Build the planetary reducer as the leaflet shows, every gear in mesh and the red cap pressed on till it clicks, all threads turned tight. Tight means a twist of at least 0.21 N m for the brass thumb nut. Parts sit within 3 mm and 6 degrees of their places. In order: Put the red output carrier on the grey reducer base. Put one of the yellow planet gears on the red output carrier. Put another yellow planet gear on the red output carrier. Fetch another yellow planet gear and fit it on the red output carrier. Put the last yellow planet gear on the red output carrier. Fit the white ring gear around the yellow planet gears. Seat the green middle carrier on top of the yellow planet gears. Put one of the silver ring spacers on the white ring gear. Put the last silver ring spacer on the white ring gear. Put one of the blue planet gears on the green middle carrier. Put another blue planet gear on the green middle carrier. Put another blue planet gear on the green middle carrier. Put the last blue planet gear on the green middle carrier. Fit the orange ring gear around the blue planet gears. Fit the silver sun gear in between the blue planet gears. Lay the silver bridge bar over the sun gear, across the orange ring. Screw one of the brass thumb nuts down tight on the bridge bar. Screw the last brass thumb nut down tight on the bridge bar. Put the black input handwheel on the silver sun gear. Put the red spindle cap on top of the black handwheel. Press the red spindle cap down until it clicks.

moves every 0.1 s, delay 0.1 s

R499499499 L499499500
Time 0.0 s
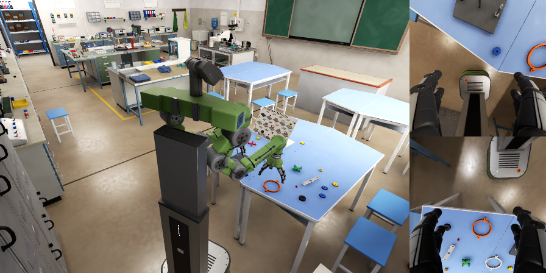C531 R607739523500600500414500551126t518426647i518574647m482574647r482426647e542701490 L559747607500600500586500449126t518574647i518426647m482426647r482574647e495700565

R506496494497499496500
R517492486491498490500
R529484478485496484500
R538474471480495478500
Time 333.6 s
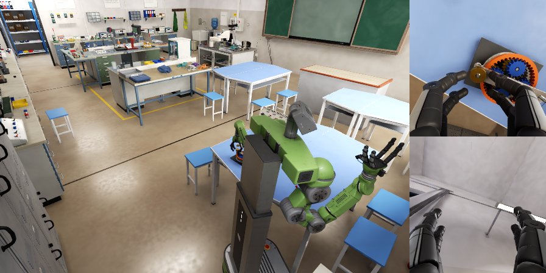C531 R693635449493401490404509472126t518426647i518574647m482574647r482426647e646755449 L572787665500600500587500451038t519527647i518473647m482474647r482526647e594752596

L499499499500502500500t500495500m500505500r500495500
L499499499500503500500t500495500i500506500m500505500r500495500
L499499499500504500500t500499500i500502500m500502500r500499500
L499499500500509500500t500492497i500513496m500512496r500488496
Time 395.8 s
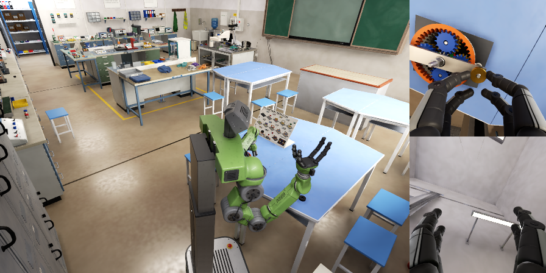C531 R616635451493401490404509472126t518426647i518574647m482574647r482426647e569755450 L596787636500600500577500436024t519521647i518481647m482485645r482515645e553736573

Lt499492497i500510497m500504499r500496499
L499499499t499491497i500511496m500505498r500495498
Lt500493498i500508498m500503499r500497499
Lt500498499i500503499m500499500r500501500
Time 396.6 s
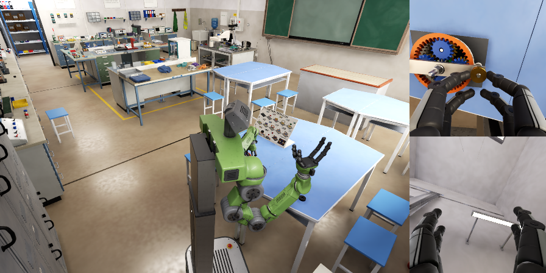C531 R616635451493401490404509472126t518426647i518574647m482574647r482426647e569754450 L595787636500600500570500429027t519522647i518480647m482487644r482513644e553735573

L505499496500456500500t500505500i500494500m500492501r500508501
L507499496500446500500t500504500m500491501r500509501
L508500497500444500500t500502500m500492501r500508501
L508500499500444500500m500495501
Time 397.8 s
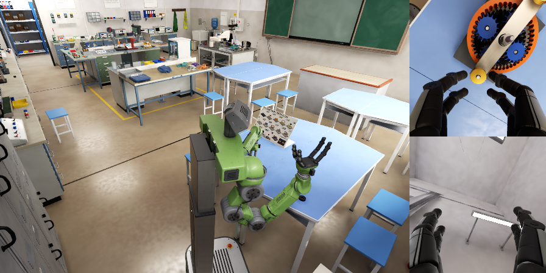C531 R616635451493401490404509472126t518426647i518574647m482574647r482426647e569754450 L603787639500600500518500598038t519527647i518473647m482474646r482526647e559746579

L497499507500444500500e502503506
L495499507500444500500e500498505
L493499506500444500500e499499504
L492499504500443500500e498501502
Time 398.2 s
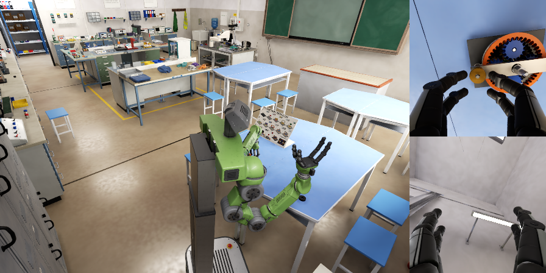C531 R616635451493401490404509472126t518426647i518574647m482574647r482426647e568754450 L602787642500600500441500581038t519527647i518473647m482474646r482526647e560747582

L492499503500443500500e497501501
L491499502501444500500e496500499
L491499500501444500500e495501498
L491499498500444500500
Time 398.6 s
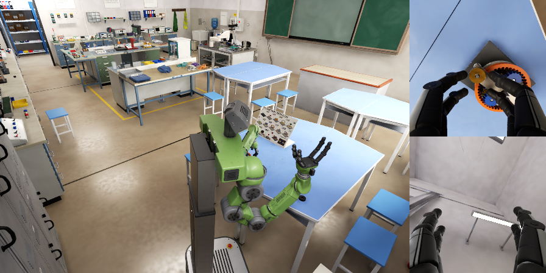C531 R616635451493401490404509472126t518426647i518574647m482574647r482426647e568754450 L599787644500600500401500511038t519527647i518473647m482474646r482526647e559747582

L491499496500444500500
L492499494500444500500
L493499493500444500500
L495499492500444500500
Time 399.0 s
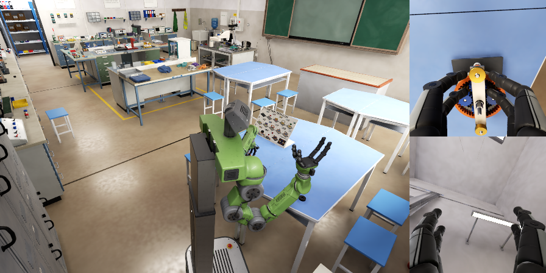C531 R616635451493401490404509472126t518426647i518574647m482574647r482426647e568754450 L596787643500600500424500435038t519527647i518473647m482474646r482526647e557750581

L496499492500444500500
L498499491500444500500
L499499491500448500500
L500499494500467500500
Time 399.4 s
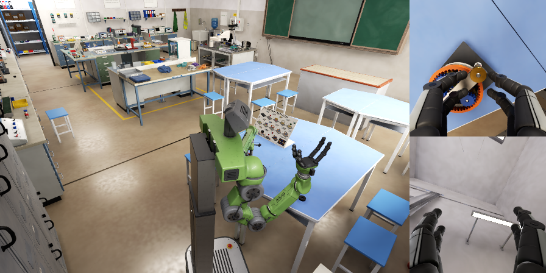C531 R616635451493401490404509472126t518426647i518574647m482574647r482426647e568754450 L594787640500600500496500400038t519527647i518473647m482474646r482526647e556752579

L499499497500487500500
hold
hold
hold
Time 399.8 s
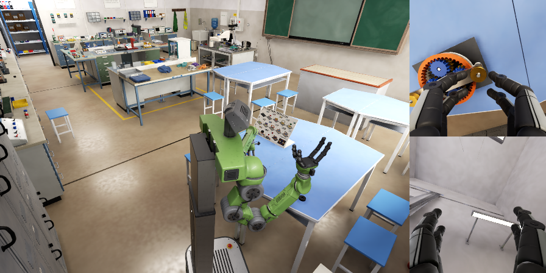C531 R616635451493401490404509472126t518426647i518574647m482574647r482426647e568754450 L594787638500600500526500403038t519527647i518473647m482474646r482526647e555752578

L500499499
hold
Lt500496500i500504500m500502501r500497500
L500500499t500494500i500506500m500504501r500495500
Lt500496499i500505499m500504499r500495499
Lt500488496i500517495m500517495r500483495
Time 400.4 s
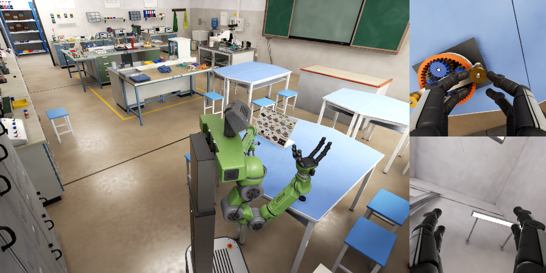C531 R616635451493401490404509472126t518426647i518574647m482574647r482426647e568754450 L595787638500600500526500403030t519523647i518477647m482476647r482523647e555752578

Lt500499500i500501500m500502500r500499500
L499499499500500499500m500498501
Le499491498
Lt499499500
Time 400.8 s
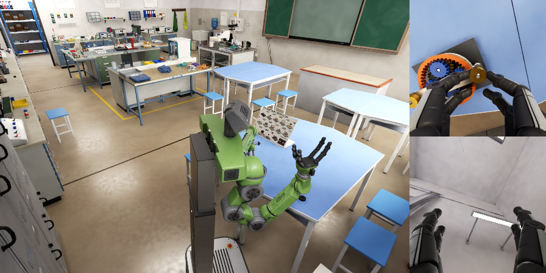C531 R616635451493401490404509472126t518426647i518574647m482574647r482426647e568754450 L595787638500600500525500403028t519522647i518478647m482481646r482519646e555753578

Le500490498
Le500490498
L500500499
Lt500499499i500501499
hold
Li500502499
Lt501499500i500502500
hold
Lt500501500i500499500m500505500r500495500
hold
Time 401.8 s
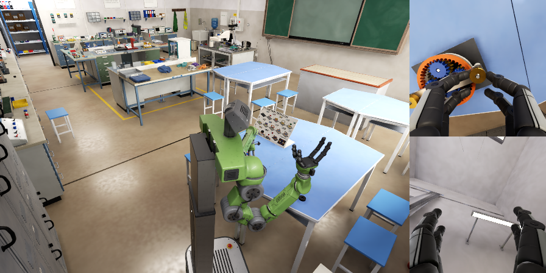C531 R616635451493401490404509472126t518426647i518574647m482574647r482426647e568754450 L595787638500600500525500403028t518521647i518478646m482479646r482521647e555753578

Lr500495500
Lm500505500r500495500
Lm500505500r500495500
Lm500505500r500495500
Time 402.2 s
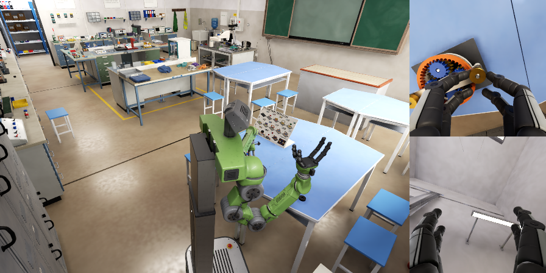C531 R616635451493401490404509472126t518426647i518574647m482574647r482426647e568754450 L595787638500600500525500403029t518522646i518477646m482484646r482516647e555753578

Lm500505500r500495500
Lm500505500r500495500
Lm500505500r500495500
Lm500505500r500495500
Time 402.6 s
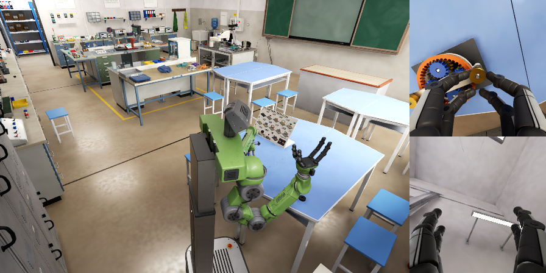C531 R616635451493401490404509472126t518426647i518574647m482574647r482426647e568754450 L595787638500600500525500403029t518522646i518477646m482490647r482510647e555753578

Lt500495499i500507499m500507497r500493497
Lt500482494i500524491m500523487r500477487
Lt500472487i500538480m500535474r500464474
Lt500470484i500541476m500538470r500462470
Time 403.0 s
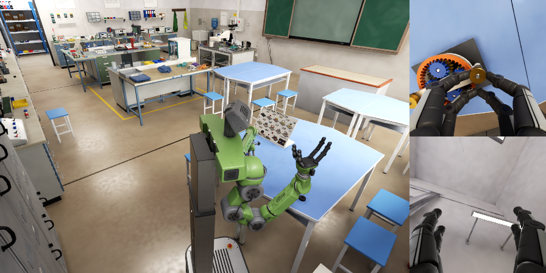C531 R616635451493401490404509472126t518426647i518574647m482574647r482426647e568754450 L595787638500600500525500403024t518520646i518479646m482494646r482506646e555753578

Li500541476m500538471r500461470
Lr500462471
Lt501472485
hold
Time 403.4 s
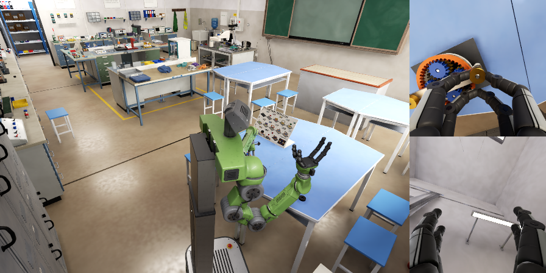C531 R616635451493401490404509472126t518426647i518574647m482574647r482426647e568754450 L595787638500600500525500403022t518518645i518480645m482495645r482505645e555753578

hold
hold
hold
L500498500
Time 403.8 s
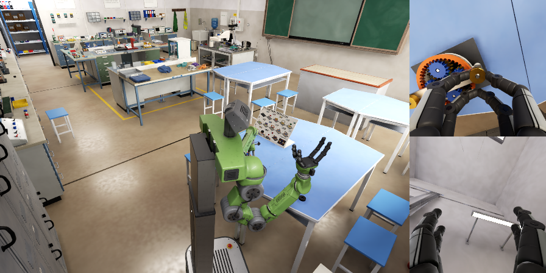C531 R616635451493401490404509472126t518426647i518574647m482574647r482426647e568754450 L595787638500600500525500403022t519518645i518481645m482495645r482505645e555753578

hold
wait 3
L500498504500524500500
L500498507500549500500
L501498509500560499500
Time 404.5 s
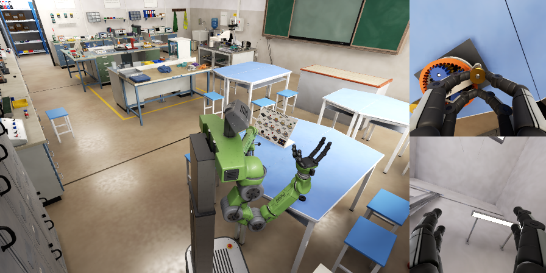C531 R616635451493401490404509472126t518426647i518574647m482574647r482426647e568754450 L595787639500600500503500400021t519518645i518481645m482495645r482505645e555752578

L503498509500561499500
L505498507501561499500
L507498506501561499500
L508498504500561499500
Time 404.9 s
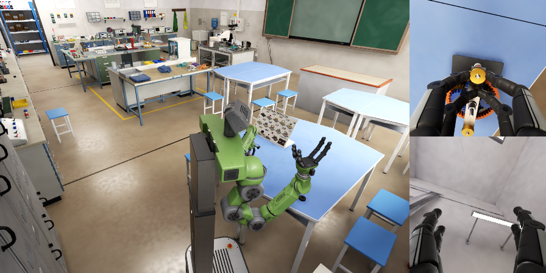C531 R616635451493401490404509472126t518426647i518574647m482574647r482426647e568754450 L596788643500600500425500434021t519518645i518481645m482495645r482505645e556748580

L509498502500560500500
L509498500501560500500
L509498498500560499500t499471485i501540477
L509498496500560499500i501540477
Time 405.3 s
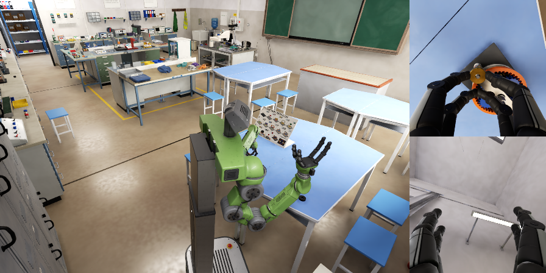C531 R616635451493401490404509472126t518426647i518574647m482574647r482426647e568754450 L600787644500600500401500516021t519518645i518481645m482495645r482505645e558744581

L508498494500561499500i502540477
L507498492500561499500i502540477
L505498491500560500500i502540476
L503498490500560500500i502540476
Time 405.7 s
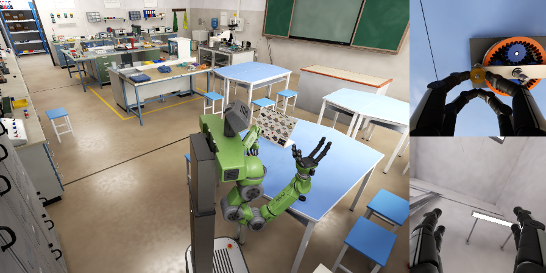C531 R616635451493401490404509472126t518426647i518574647m482574647r482426647e568754450 L603787642500600500450500587021t519518645i518481645m482495645r482505645e559740580

L501498489500561499500i502540476
L499498489500561499500i502540476
L498498490500556500500i502540476
L498498493500536500500i502540476
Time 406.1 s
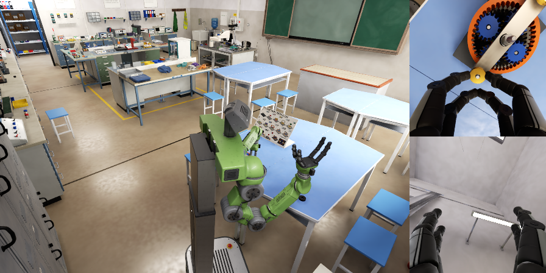C531 R616635451493401490404509472126t518426647i518574647m482574647r482426647e568754450 L603787638500600500534500594021t519518645i518481645m482495645r482505645e558737577

Li502540476
Li502540476
Li502540476
L499498498500503500500i502540476
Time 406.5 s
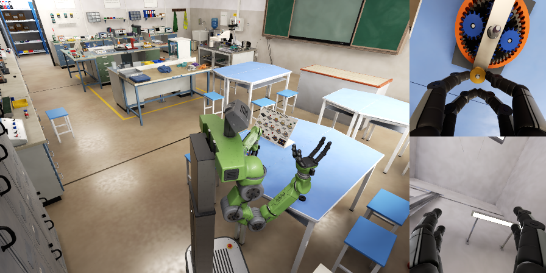C531 R616635451493401490404509472126t518426647i518574647m482574647r482426647e568754450 L603788637500600500554500584021t519518645i518481645m482495645r482505645e557736576

L497498496501520500500i502540476
L495498495501538500500i502540476
L494498494500548500500i502540476e496497495
L493498495500547500500i503540476e497501497
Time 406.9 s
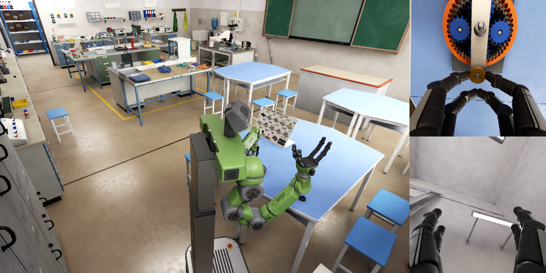C531 R616635451493401490404509472126t518426647i518574647m482574647r482426647e568754450 L602788636500600500581500559021t519518645i518481645m482495645r482505645e556735575

L495498497500530500500i503540476e498501498
Li503540476e500501499
Li503540476
Li503540476
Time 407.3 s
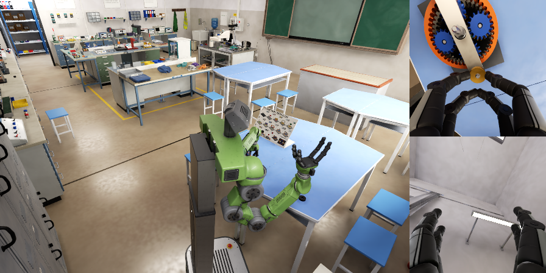C531 R616635451493401490404509472126t518426647i518574647m482574647r482426647e569754450 L600787635500600500596500527021t519518645i518481645m482495645r482505645e555735574

L499498499500504500500i503540476
L496498499501519500500i503540476
Re500499500 L494498499501533499500i503540476e497501498
L495498499500526500500i503540476e498501499
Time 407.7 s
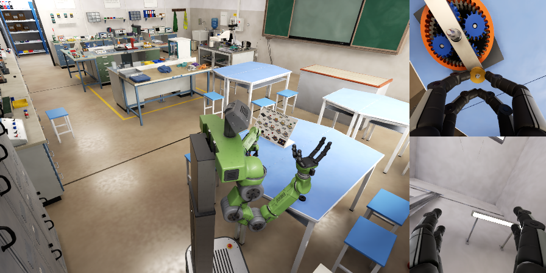C531 R616635451493401490404509472126t518426647i518574647m482574647r482426647e569754450 L600788635500600500599500510021t519518645i518481645m482495645r482505645e555735573

Li503540476e500500500
L499498499500502500500i503540476
Li503540476
L499498500501503500500i503540476
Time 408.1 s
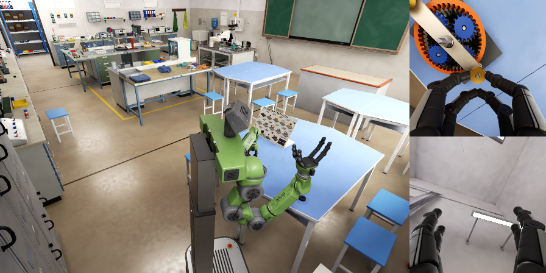C531 R616635451493401490404509472126t518426647i518574647m482574647r482426647e568754450 L599787635500600499600500494021t519518645i518481645m482495645r482505645e554735573

L497498500501519500500i503540476e499502500
L494498500500533499500i504540476
L495498500500526499500t499472486i504540476
Li504540476
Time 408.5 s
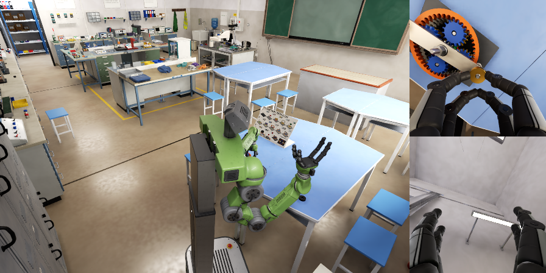C531 R616635451493401490404509472126t518426647i518574647m482574647r482426647e569755450 L598787635500600499594499466021t519518645i518481645m482495645r482505645e554736573

Li504540476
Li504540476
L499498500500504500500i504540476
L497498501500519500500i504540476
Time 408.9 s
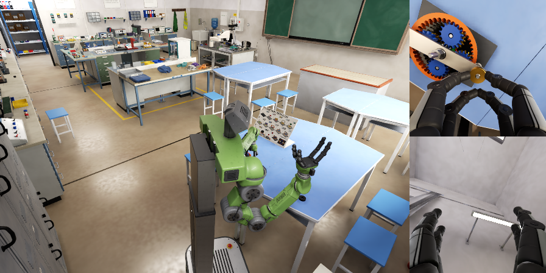C531 R616635451493401490404509472126t518426647i518574647m482574647r482426647e569754450 L597787635500600500592500462021t519518645i518481645m482495645r482505645e553735573

L495498502501532500500i504540476
L496498501501526500500i504540476
Li504540476
L499498499500503500500i504540476
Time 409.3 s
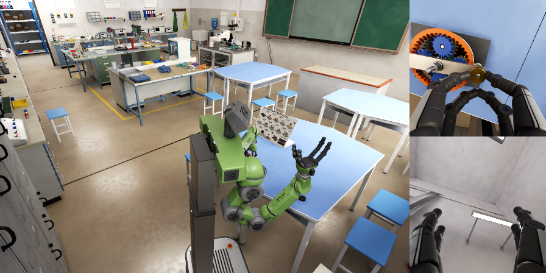C531 R616635451493401490404509472126t518426647i518574647m482574647r482426647e569754450 L596787636500600500576500435021t520518645i518481645m482495645r482505645e553734573

Li505540476
Li505540476
Lt499478490i503532484m500530481r500469480
Lt499492497i502512496m500511495r500489495
Lt500501500i500500501m500499500r500501500
Lt500501500i500499500
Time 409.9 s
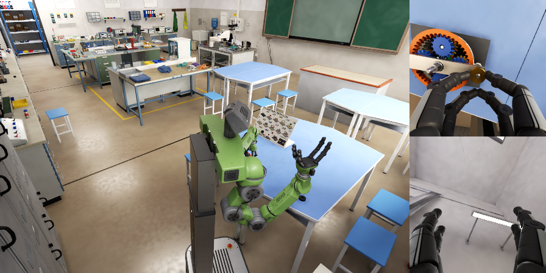C531 R616635451493401490404509472126t518426647i518574647m482574647r482426647e569754450 L596787636500600500575500434023t520519646i518480646m482495646r482505646e553733573

Lt500501500i500499500m500499500r500501500
Lt500502499i500499499m500499499r500501499
Lt500506500i500495500m500493500r500507500
Lt499511501i500489500m500483501r500517501
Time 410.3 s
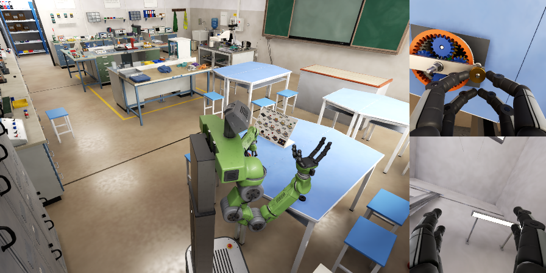C531 R616635451493401490404509472126t518426647i518574647m482574647r482426647e569754450 L596787636500600500575500434028t520522645i518477646m482492645r482508646e553733573

Lt499508501m500482501r500519501
Lt499503500i500495500m500486500
Lt499498500i500501500m500493500
Li500504500
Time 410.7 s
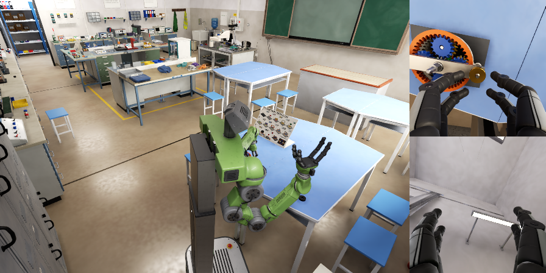C531 R616635451493401490404509472126t518426647i518574647m482574647r482426647e569754450 L596787636500600500575500434046t519530646i518468646m482474646r482526647e553733573

hold
Lr500501500
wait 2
L499494500t500504500i500497500m500496500r500504500
L499487500
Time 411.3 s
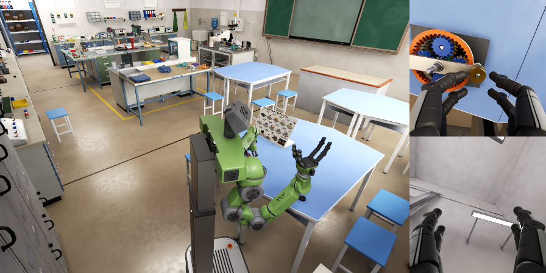C531 R616635451493401490404509472126t518426647i518574647m482574647r482426647e569754450 L596787636500600500575500434040t518528646i518472646m482473646r482528647e553733573

L499480499r500503500
L500476498
L506473493500501500500
L513473485500504500500
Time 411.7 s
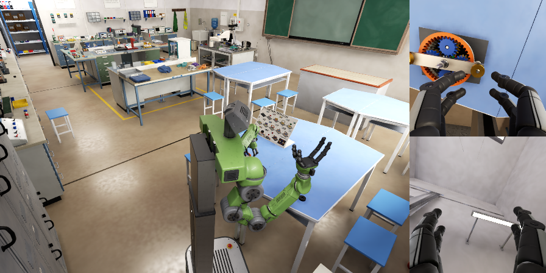C531 R616635451493401490404509472126t518426647i518574647m482574647r482426647e569754450 L596780636500600500575500434047t518532646i518469646m482469646r482531647e553730573

L523479474500506500500
L532486465500508500500
L536495460499510500500
L536502458499510500500
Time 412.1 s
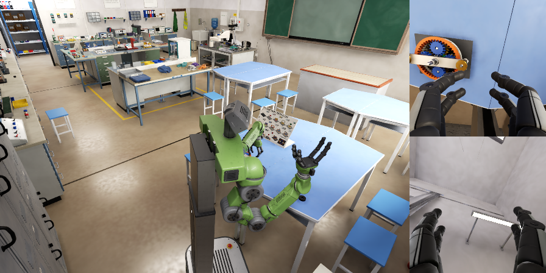C531 R616635451493401490404509472126t518426647i518574647m482574647r482426647e569754450 L605771626500600501569501428047t518532646i518469646m482469646r482531647e556729570

L535508457500511500500
L535510458500511499500
L534511458499512499500
L534511458499512499500
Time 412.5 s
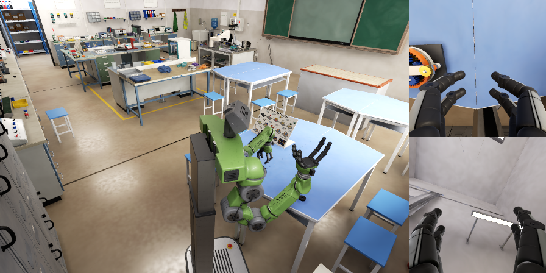C531 R616635451493401490404509472126t518426647i518574647m482574647r482426647e569754450 L621774609500600501557501418047t518532646i518469646m482469646r482531647e561731564

L534511458500512499500
L535511458500513499500
L535511458500513499500
L534511458499513499500
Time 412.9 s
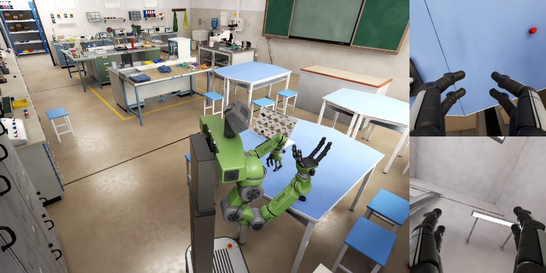C531 R616635451493401490404509472126t518426647i518574647m482574647r482426647e569754450 L636779591500600501541501409047t518532646i518469646m482469646r482531647e567734560

L534511458499512499500
L535511458500512499500
L535511458500512499500
L534511459499511499500
